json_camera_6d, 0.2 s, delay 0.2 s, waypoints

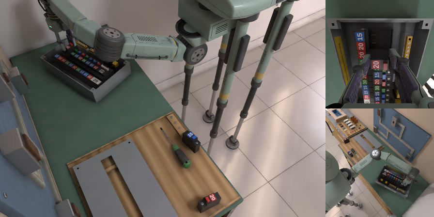R -444 -300 1236, 2 60 80, 61 -64 47, 39. Base. Camera 923, -1 -60 -80
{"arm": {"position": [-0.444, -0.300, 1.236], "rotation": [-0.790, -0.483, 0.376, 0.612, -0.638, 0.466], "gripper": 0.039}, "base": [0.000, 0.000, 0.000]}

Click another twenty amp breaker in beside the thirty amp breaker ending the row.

{"arm": {"position": [-0.444, -0.279, 1.264], "rotation": [-0.787, -0.485, 0.382, 0.617, -0.633, 0.468], "gripper": 0.030}, "base": [0.000, -0.001, 0.000]}
